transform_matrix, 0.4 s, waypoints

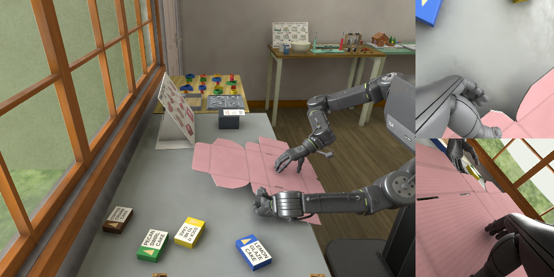R 522 1 16, 29 0 -96, 91 32 28, 81, tips 12 -11 103, 18 89 104, 3 91 106, -11 90 102, -24 88 86. L 674 213 57, 12 -99 -10, -25 -13 96, 44, tips 13 -11 104, 17 -67 105, 3 -68 105, -10 -68 102, -23 -70 92. Base. Camera 816 990 706, 3 -88 -48, -100 -3 -2
right matrix: -0.307 0.905 0.294 0.522 0.948 0.320 0.004 0.001 -0.091 0.280 -0.956 0.016; gripper: 0.081; thumb: 0.012 -0.011 0.103; index: 0.018 0.089 0.104; middle: 0.003 0.091 0.106; ring: -0.011 0.090 0.102; little: -0.024 0.088 0.086
left matrix: 0.962 -0.245 0.122 0.674 0.094 -0.125 -0.988 0.213 0.257 0.961 -0.097 0.057; gripper: 0.044; thumb: 0.013 -0.011 0.104; index: 0.017 -0.067 0.105; middle: 0.003 -0.068 0.105; ring: -0.010 -0.068 0.102; little: -0.023 -0.070 0.092
base: 0.000 0.000 0.000

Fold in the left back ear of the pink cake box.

right matrix: -0.304 0.898 0.317 0.523 0.948 0.320 0.005 0.000 -0.097 0.301 -0.949 0.011; thumb: 0.014 -0.009 0.104; middle: 0.005 0.089 0.106
left matrix: 0.962 -0.245 0.122 0.670 0.094 -0.125 -0.988 0.180 0.257 0.962 -0.097 0.068; index: 0.017 -0.066 0.106
